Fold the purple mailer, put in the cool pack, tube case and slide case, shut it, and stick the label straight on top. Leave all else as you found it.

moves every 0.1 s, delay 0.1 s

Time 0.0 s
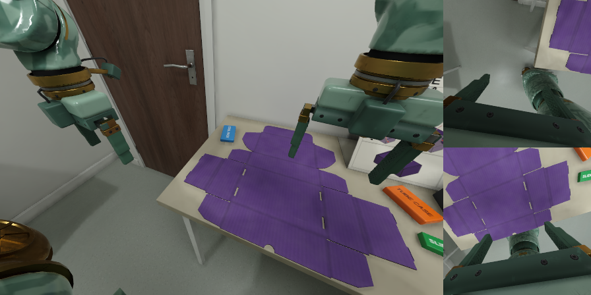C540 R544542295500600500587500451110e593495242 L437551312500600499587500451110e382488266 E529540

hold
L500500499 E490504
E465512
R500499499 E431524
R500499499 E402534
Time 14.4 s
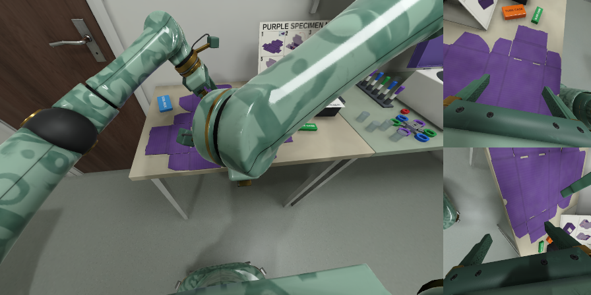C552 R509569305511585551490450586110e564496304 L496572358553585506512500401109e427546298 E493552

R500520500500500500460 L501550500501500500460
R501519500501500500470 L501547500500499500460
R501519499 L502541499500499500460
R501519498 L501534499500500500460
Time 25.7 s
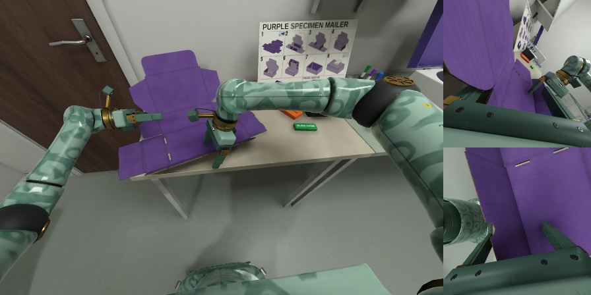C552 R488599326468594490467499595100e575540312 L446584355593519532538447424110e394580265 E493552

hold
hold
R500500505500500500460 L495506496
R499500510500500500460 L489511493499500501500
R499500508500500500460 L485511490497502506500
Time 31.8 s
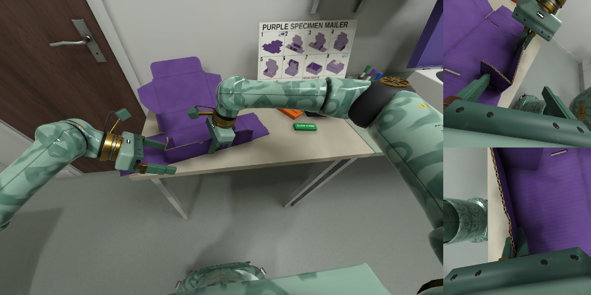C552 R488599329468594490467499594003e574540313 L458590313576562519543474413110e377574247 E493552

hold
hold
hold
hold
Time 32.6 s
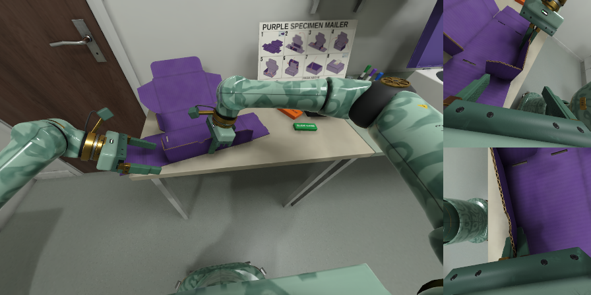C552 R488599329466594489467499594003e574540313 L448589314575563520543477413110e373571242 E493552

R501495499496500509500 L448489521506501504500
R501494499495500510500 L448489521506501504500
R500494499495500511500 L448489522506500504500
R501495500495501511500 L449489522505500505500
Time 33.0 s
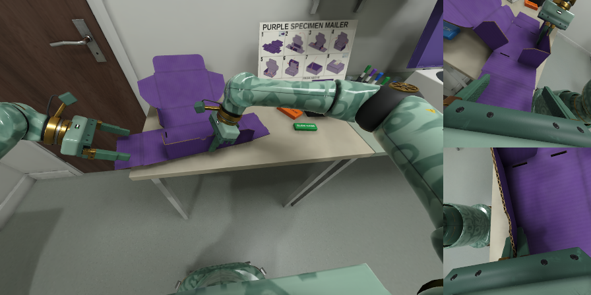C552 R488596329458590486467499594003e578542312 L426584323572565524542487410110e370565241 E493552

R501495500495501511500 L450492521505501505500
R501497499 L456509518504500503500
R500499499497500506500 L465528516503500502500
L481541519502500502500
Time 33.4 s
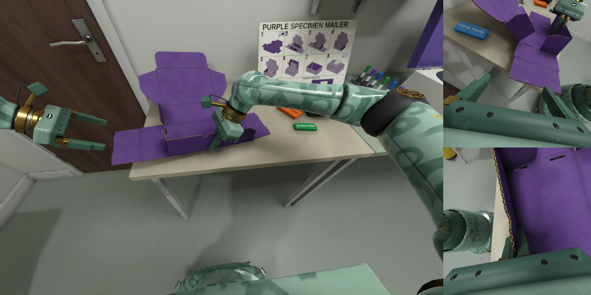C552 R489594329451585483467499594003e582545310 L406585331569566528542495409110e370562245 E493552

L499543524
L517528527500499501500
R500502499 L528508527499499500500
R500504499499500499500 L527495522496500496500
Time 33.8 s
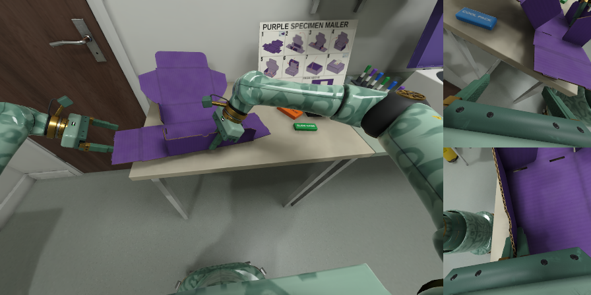C552 R489593329450585483467500594003e583545310 L407598341569566529541496409110e376569252 E493552

R499508499501500496500 L520491515493501491500
R498509499502500493500 L515489510491502487500
R498510498503500491500 L517489508490503486500
R499510499504500490500 L526492512491503486500
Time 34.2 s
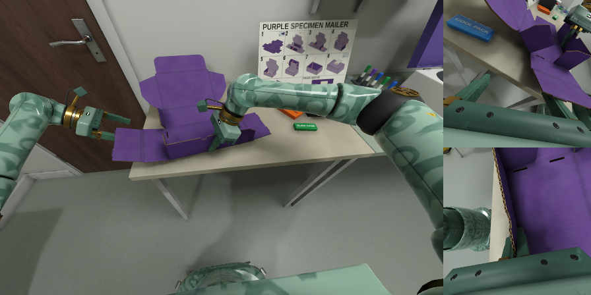C552 R488596329457589485468500595003e580544311 L415594348579559520537481409110e383568264 E493552

R500509499503499490500 L536496516493503488500
R500506499502498493500 L542498518495503491500
L542498517497503494500
R500504498501499495500 L536495513495501492500
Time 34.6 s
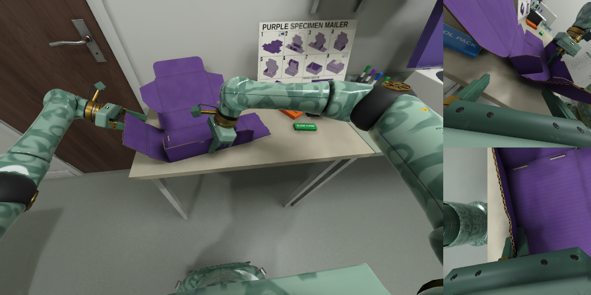C552 R488599329464593489468499595003e576542312 L430593354588547510528467410110e393566276 E493552

L528491508492499490500
L519488503489497488500
L512488499488496488500e511509502
L510490493491495489500e505521491
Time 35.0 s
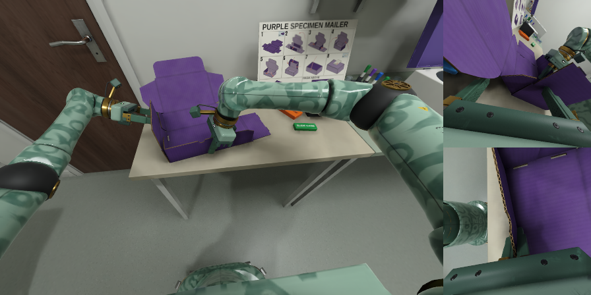C552 R487599329465593489469499595003e575542312 L441588357594534507524451416110e401566282 E493552

L513491488495494490500e495529479
L513492482498493493500
L514494478500494495500
L510496484501496497500
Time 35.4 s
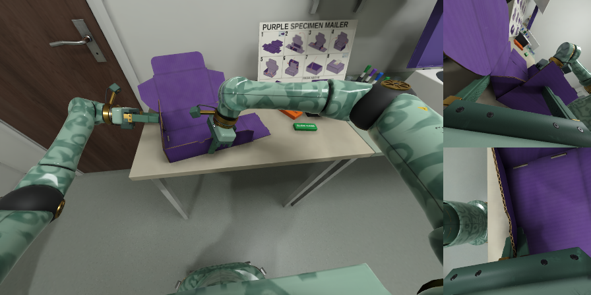C552 R488599329465593489468499595003e575542312 L446585351596523513524443422110e400576274 E493552

R500504499
L502500499500500500500
hold
hold
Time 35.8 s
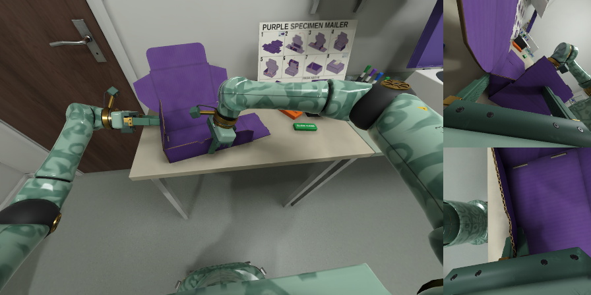C552 R488599329465593489468499595003e575542312 L448584349596521516525443422110e397581268 E493552

L502499500500500500460
L502498500500499500460
L502496500500498500460
L502498501500497501481
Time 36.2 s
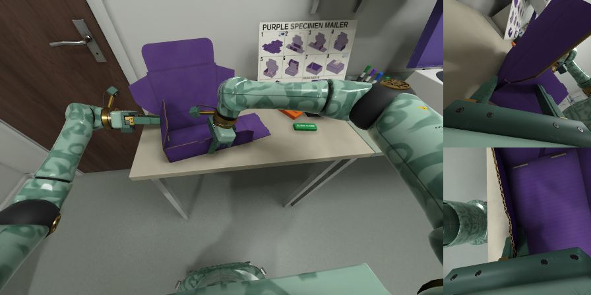C552 R488599329466593490469499595003e575541313 L448583348597520516525442422070e397581268 E493552

L503499501501495502500
R500504499500498498500 L504500501502492503500
L505502501503488505500
L506504502504485506500
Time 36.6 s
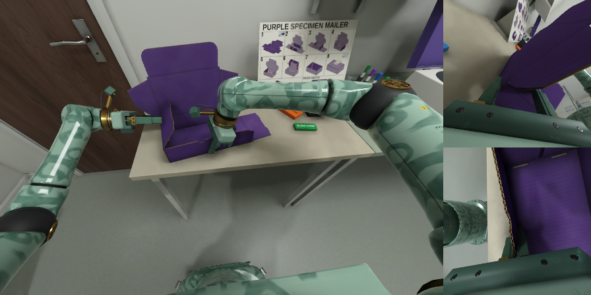C552 R488599329466593490469499595003e575541313 L448583349594523525534444424062e396583265 E493552

L508506503504484509500
L508508504502484511500
L507510504500485512500
L506510504500486512500
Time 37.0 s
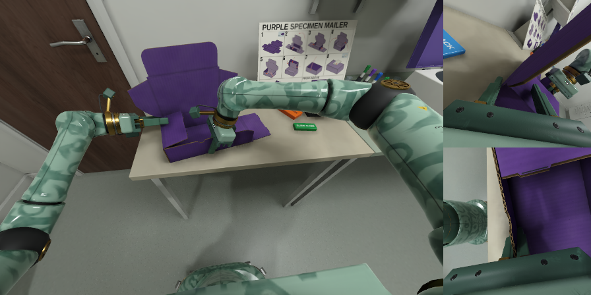C552 R488599329466593490468499595003e575541313 L450585350582533547558454432061e394588257 E493552

L505511504498487513500
L505511504497489514500e501499504
L505511504495490515500
L505510504495491516500
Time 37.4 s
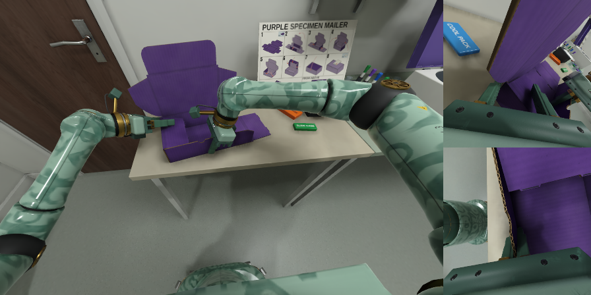C552 R488599329466593490468499595003e575541313 L452588352563548561578467446061e393588255 E493552

L503510501495494517500
L502509499496497518500
L500509497497500518500
L499509495496501519500
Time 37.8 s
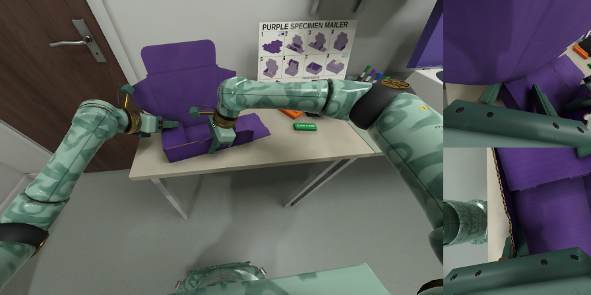C552 R488599329466593490468499595003e575541313 L452590352543565563588485455061e393584260 E493552

L498509494494501519500
L498509493492500517500
L497508494492494512500
L496507494493488506500
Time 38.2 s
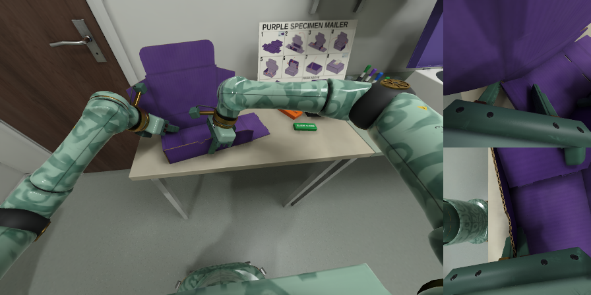C552 R488599329466594489467499594003e575541313 L451593350525578558590504456062e394580266 E493552

L496506495494484503500
L496506495494482502500
L496505495494481501497
L495504495495481500500e512502507
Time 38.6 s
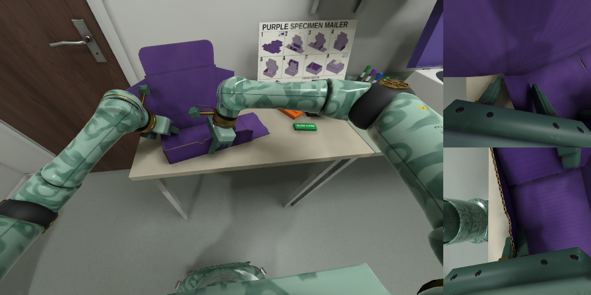C552 R488599329467594489467499594003e574541313 L449595348508583555598504479060e397579270 E493552

L495504495496481499500
R500504500 L497504495496481499500
L498504494497481499500
L498504493498481498500
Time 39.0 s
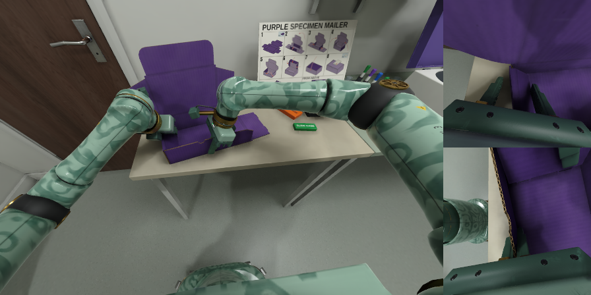C552 R488599329466594489467499594003e574541313 L448596346494586551600503507058e401580273 E493552

L499504491498481498503
L500504491499482499500
L500503494500489499500
hold
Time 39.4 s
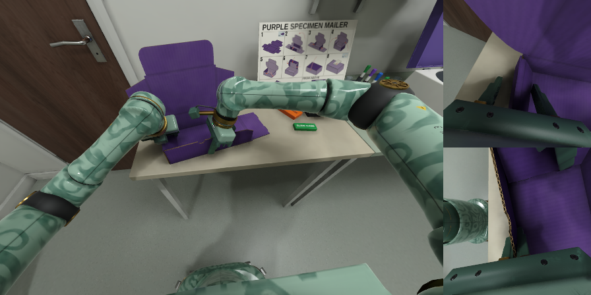C552 R487599329466594489467499594003e574541313 L448597342483586548595500532061e405581275 E493552

hold
hold
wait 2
L500500500500500501460
L500500500500500501460
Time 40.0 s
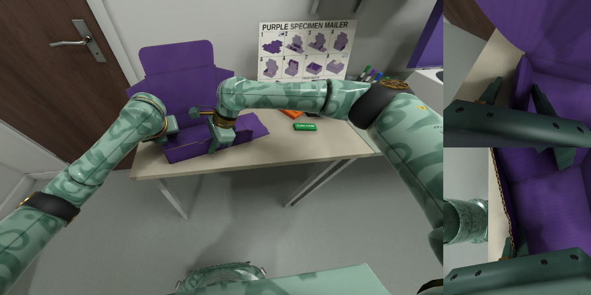C552 R488599329466594489467499594003e574541313 L448598342483586547594500533057e406581275 E493552

L499500500500500500460
L497500500499499500490
L499501500499500501490
L500501500500500501491
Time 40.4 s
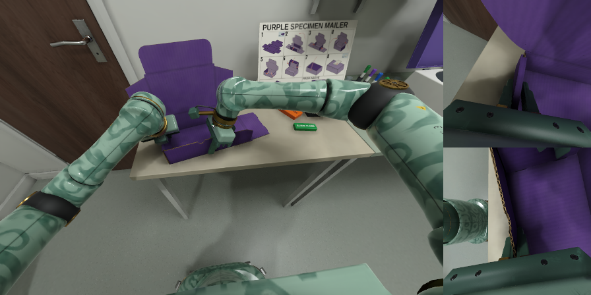C552 R487599329467594489467499594003e574541313 L448597342484587547594499534017e406581275 E493552

L500501500500500501492
L501502500499500501493
L501502500499500501494
L502502500500501500495
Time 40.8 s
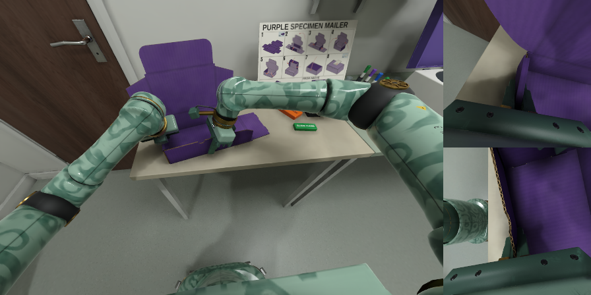C552 R488599329467594489467499594003e574541313 L447597342482586547594501534009e406581275 E493552

L503502500500501499495
hold
L503502500500500499500
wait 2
L502503500500500499509
L501504500
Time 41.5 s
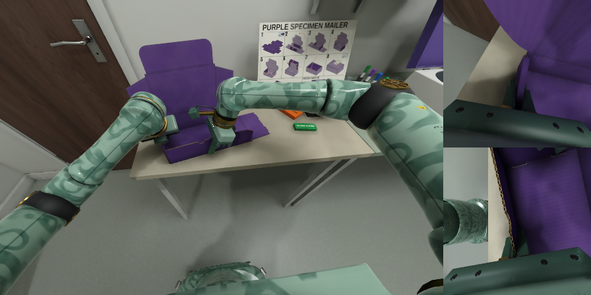C552 R488599329467594489467499594003e574541313 L447597342482586547594501534009e406581275 E493552

L501509500
L501513500
L501513500
L502512501
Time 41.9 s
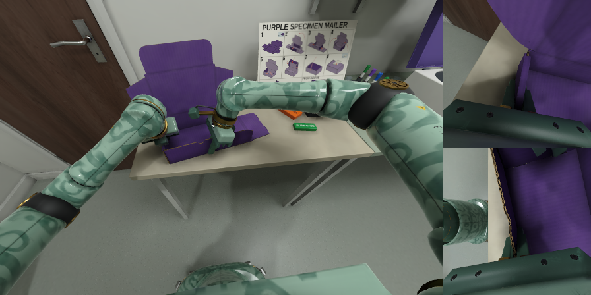C552 R487599329467594490467499594003e574541313 L447599342482586547594501534010e406582274 E493552

L503511501
L504511502
hold
L504510502
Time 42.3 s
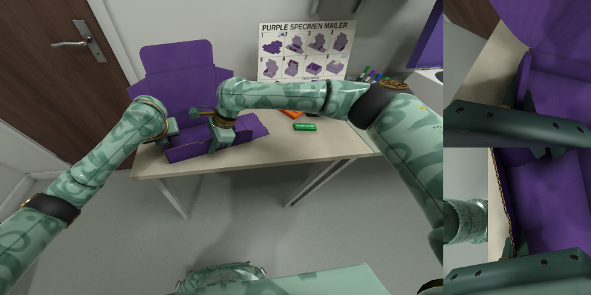C552 R488599329467594490467499594003e574542313 L447600342483587546594501534010e406582275 E493552

hold
hold
hold
R507482503499500499540 L503506501501500500505
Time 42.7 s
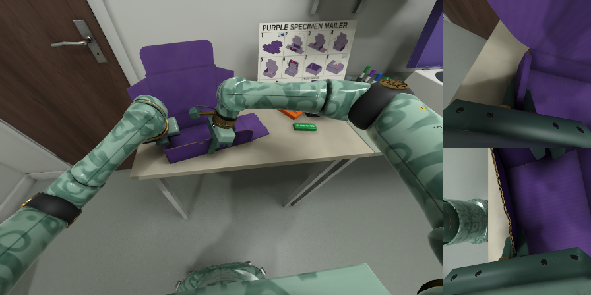C552 R488599329467594490467499594003e574542313 L448600342483587546594501534010e406582275 E493552

R514461506499500499540 L502502501
R520449505498501501540 L499498502502501500500
R523455499495501504540e525476493 L498496503503503498500
R529466492491501508540 L499496505503506496500
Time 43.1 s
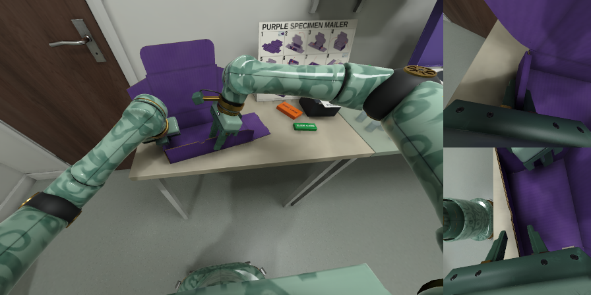C552 R493587330467594489468500595047e579534312 L448600342483587546594501533009e406581274 E493552

R533474486488502511532 L500497507502508495500
R532479481487504512500 L501498508501509495500
R525480478488506510500 L501498507501510495500
R512482473492512506500 L500499507502510494500
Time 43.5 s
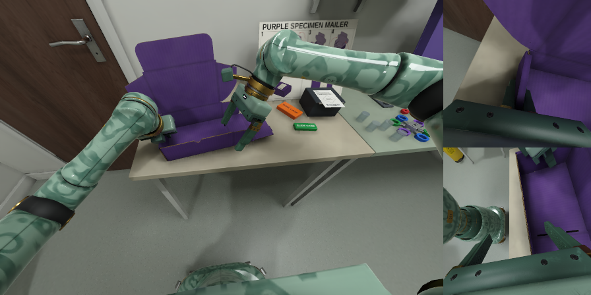C552 R505574325453585477471510595110e595532305 L448599344494587549597494523009e403581272 E493552

R500483468495517501500 L500499507502509494500
R494483465496519499500 L500499507501509494500
R494484466497519499500 L500499507501509495500
R495488468497518500500 L500500506501509495500
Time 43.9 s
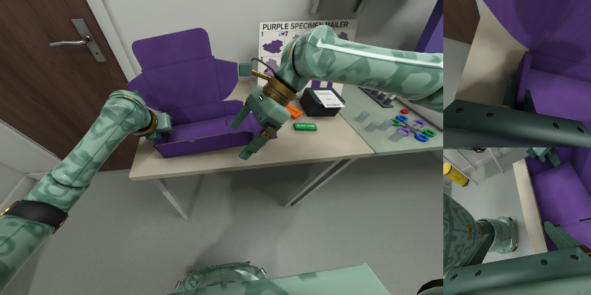C552 R507567313445581481492517598110e606529299 L448598348508586550599486508009e400581270 E493552

R499495473497516501500 L500499505501508495500
R507517485497511503500 L501499503
R513535500497506506500e521523483
R510529520498503505500
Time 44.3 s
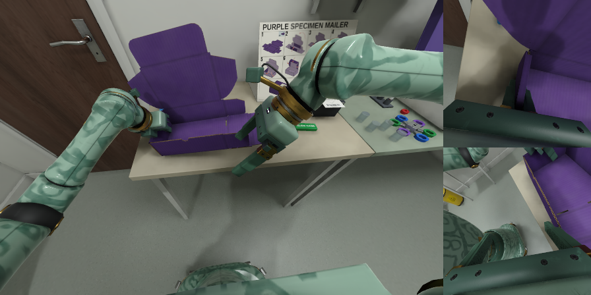C552 R508567302441580491514521597110e611527294 L448598350519585549598480497009e399581269 E493552

R500512534
R485505537
R474506532
R465508518
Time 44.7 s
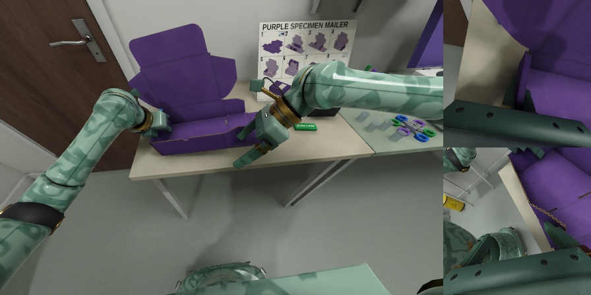C552 R507575314437577491515523596110e610533295 L448599350518585550598480498009e399581269 E493552

R461508503
R463507485
R470505474
R483502479
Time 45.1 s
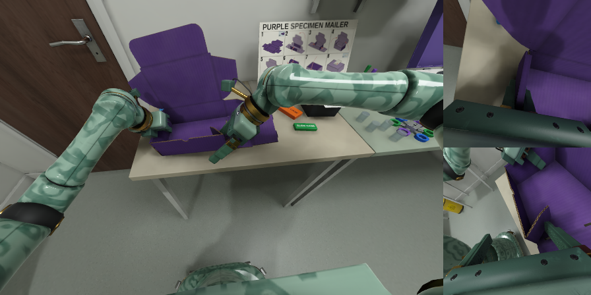C552 R492579316437577491515523596110e597534304 L448599350519585549598480497009e399581269 E493552

R497500494e498496501
R513497514
R528494528
R539491523499500501500
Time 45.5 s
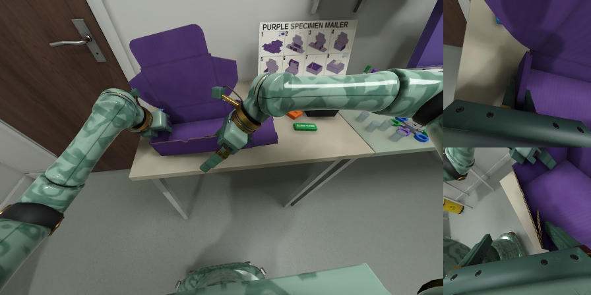C552 R490579314437577492516523596110e596533305 L448599350519585549598480497009e399581269 E493552

R543489515498501501500
R539488520496504502500
R532487532493507503500
R528487539491508504500
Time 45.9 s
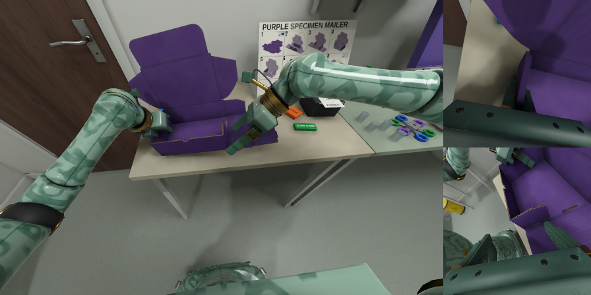C552 R506574324435576491518526595110e607534298 L448599350519585550598480498009e399581269 E493552

R526488540491508504500
R520492543493508504500
R509497544495507503500
R486504533498506503500e479503516
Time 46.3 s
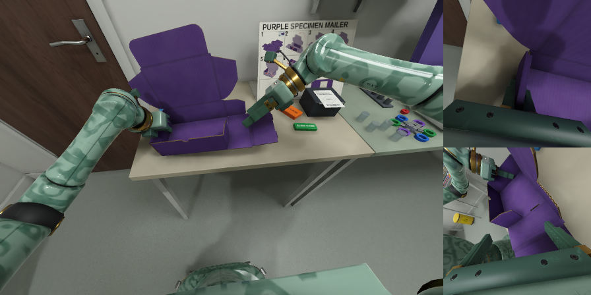C552 R517570341429570490526539588110e608535297 L448599350519585549598480498009e399581269 E493552

R467508515501504504500e479504515
R469506489502504502500
R479503469502505500500
R478501464502506500500
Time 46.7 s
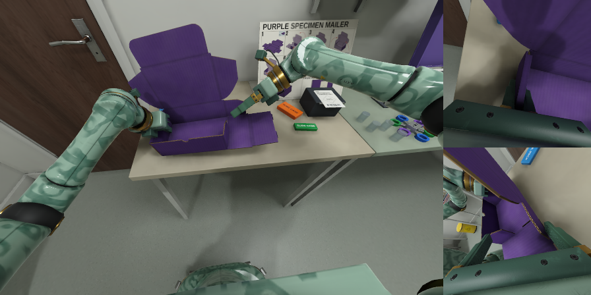C552 R509572348426567493530542586110e602536301 L448599350519585549598480497009e399581269 E493552

R470504470501506501500
R462506484501506501500 L499501500500499500500
R459508498501506500500 L500500500
R462508514502506500500e468497518
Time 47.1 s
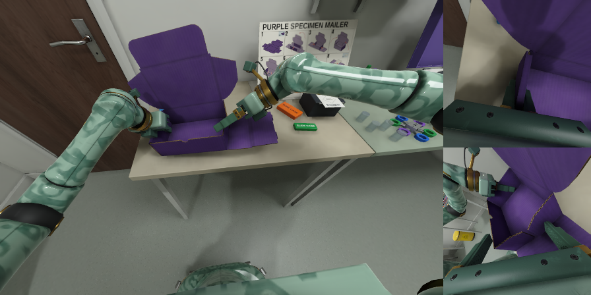C552 R497574337425567502538540583110e602535302 L448599350519585549598480497009e399581269 E493552

R469508524502505500500e468499516
R482505518501503500500
R496501504
R514495486500498501500
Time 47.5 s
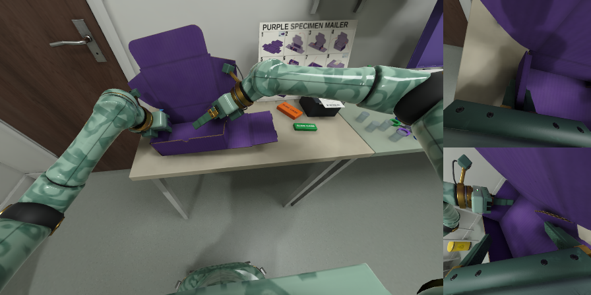C552 R484577344426567508544539581110e590535308 L448599350518585549598480498009e399581269 E493552

R528491475499496501500
R538490478499494500500
R539490488499494500500
R526494495499496500500
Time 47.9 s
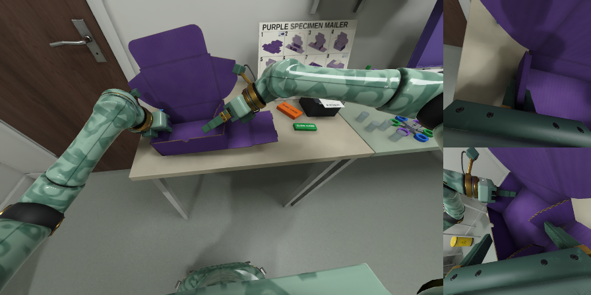C552 R494574337425567504540539583110e600534303 L448599350519585550598480497009e399581269 E493552

hold
R501499499
hold
hold
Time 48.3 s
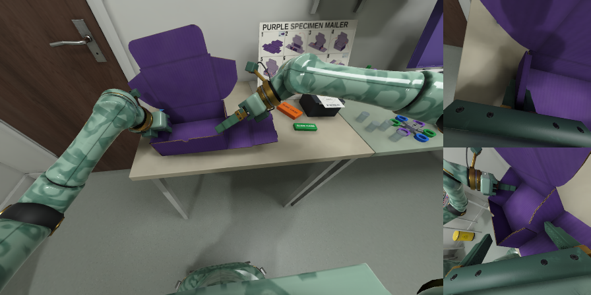C552 R500573336425567501537540584110e604535300 L448599350519585550598480497009e399581269 E493552

hold
R501499500
L500499499
R501499499
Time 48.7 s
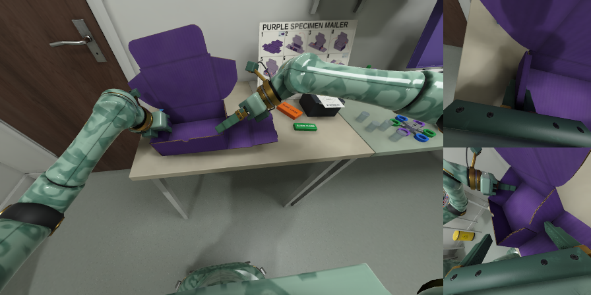C552 R500573336425567501537540584110e604535300 L448599350519585550598480497009e399581269 E493552

hold
hold
hold
R521501503504496498460
R542502506509493496460
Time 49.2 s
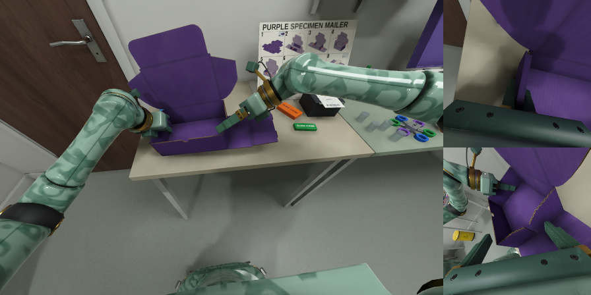C552 R501573336426567501536540584110e605535300 L448599350519585550598480497009e399581269 E493552

R552502506510492495460e526498478
R552502506510492494482
R552503507511492494500
R552503507511492495500
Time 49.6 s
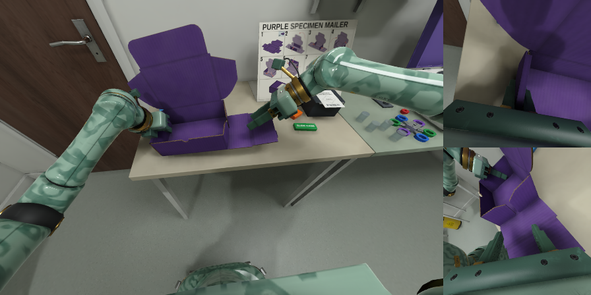C552 R523574339431572504529523593060e615535291 L448599350519585550598480497009e399581269 E493552

R551503507510492495500
R549506506510492494500
R539521502509495493500
R525537497507498494500
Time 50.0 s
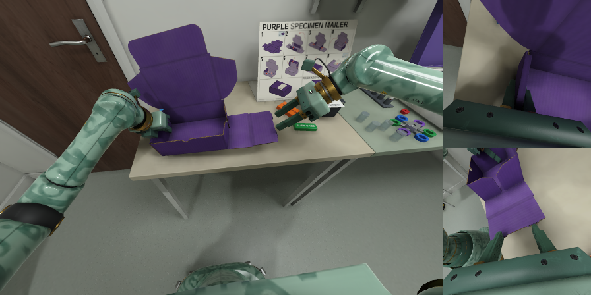C552 R544577342436576508520506598060e623536281 L448599350519585550598480497009e399581269 E493552

R505546496505500496500e503510495
R488543497e495510506
R470526499
R462504500500501500500
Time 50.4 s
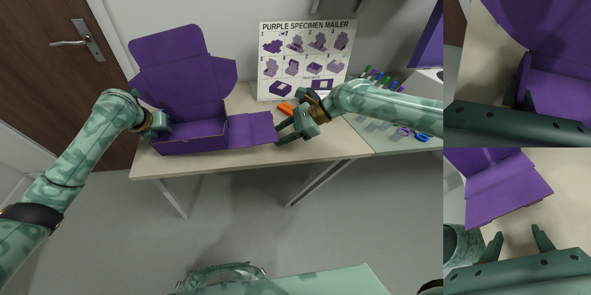C552 R544595341440579512519500598060e624540279 L448599350519585550598480497009e399581269 E493552

R470481499499506502500 L500500499500500504500
R484464500497512504500 L501501499500500509500
R485460500496517506500 L503501499501500512500
R477466500496518506500 L503502499501500512500
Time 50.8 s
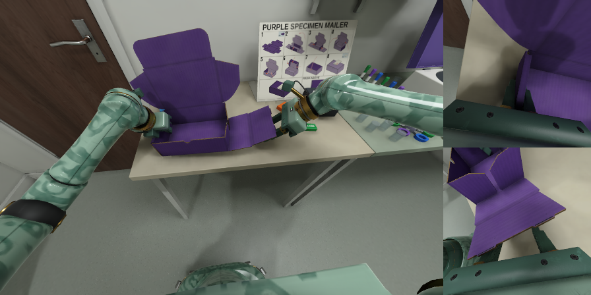C552 R533586341438577517531504595060e621539284 L448599350512586549599488497009e400581270 E493552

R471474500496518506500 L501502500501500510500
R470480500495519505500e489488514 L500502500501500507500
R469484500495519506500e486488516
R468489500495518506500 L500501500
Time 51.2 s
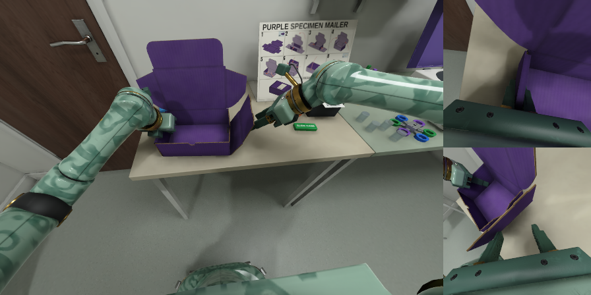C552 R521575341439574529554513583060e618534288 L449599350502587549600499497009e402579274 E493552

R470496500494518505500
R473502501493519504500
R477506501493519504500
R481507500494519504500
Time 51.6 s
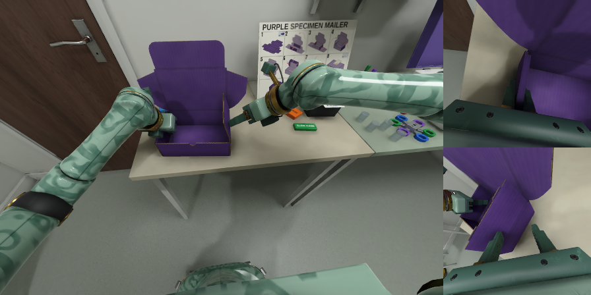C552 R509575341442573538573524564060e610532295 L449599350501587548600500498009e403579274 E493552

R486508500494519503500
R490509501494519503500
R492511502494519501500
R493512503495519498500
